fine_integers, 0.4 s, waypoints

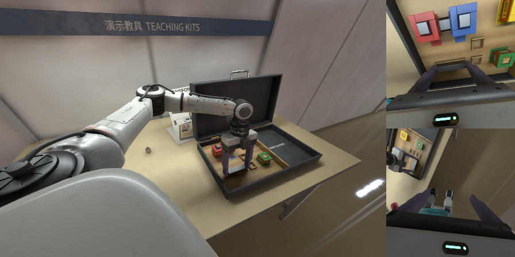R 426 -111 1235, 0 0 -100, 0 -100 0, 128. L 494 205 840, -7 -19 -98, 93 -36 0, 98. Base. Head 49 36. Camera 128 66 1295, 54 61 -58, 75 -66 0
42606,-11084,123460,-31399,-4,-17,12800,49413,20521,84035,24842,17042,-2602,9774,0,0,0,8517,6197

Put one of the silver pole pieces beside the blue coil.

42601,-11080,123442,-31400,-4,-17,12800,49364,20627,85134,24825,17019,-2587,10258,-1,-1,0,8513,6195
